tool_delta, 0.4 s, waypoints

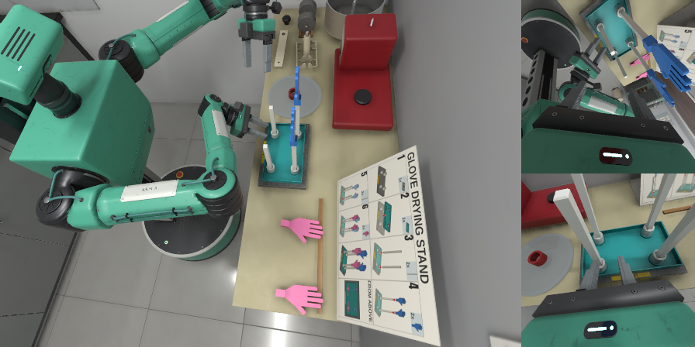R -98 835 537, 79 61 -10, -11 -1 -99, 36. L -89 595 610, -9 83 -55, 68 -35 -64, 81. Base. Camera 1739, -12 91 40, 99 13 0

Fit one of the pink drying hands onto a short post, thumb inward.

R486607491497487492508 L499501501500500500500 B500500500
